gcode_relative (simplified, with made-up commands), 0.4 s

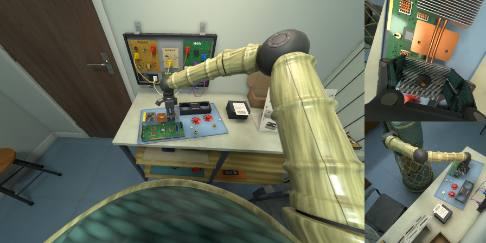R 679 260 95, -1 -1 -100, 91 42 -1, 89. Camera 127 22 680, 65 18 -74, 27 -96 0

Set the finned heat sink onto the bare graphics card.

G91 G1 X-8.7 Y-4.0 Z-0.8 A0.0 B0.0 C0.0 S83.0
